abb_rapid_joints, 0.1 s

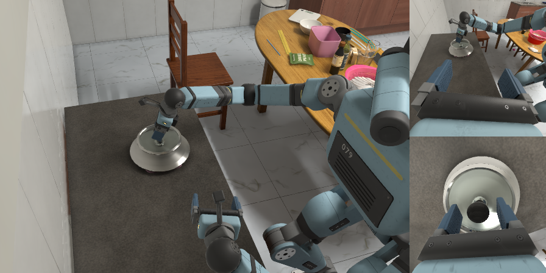R joints 39 51 -25 95 -133 94 38, 653 -507 124, 35 -12 -93, -34 -94 0, 70. L joints 54 14 -27 91 -74 82 -52, 612 44 342, -21 -95 -21, -96 25 -13, 94. Torso joints 237. Camera 842 612 1141, -24 -69 -68, -96 29 4
T_ROB_R: MoveAbsJ [39.1,51.0,-25.0,95.5,-133.4,94.1,38.2], vmax, fine, tool0;
T_ROB_R: g_MoveTo 70.0;
T_ROB_L: MoveAbsJ [54.2,14.2,-26.6,90.7,-73.6,81.6,-51.5], vmax, fine, tool0;
T_ROB_L: g_MoveTo 94.0;
Set_torso [236.8];

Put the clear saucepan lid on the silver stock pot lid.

T_ROB_R: MoveAbsJ [39.6,51.1,-25.0,95.6,-133.2,94.7,38.2], vmax, fine, tool0;
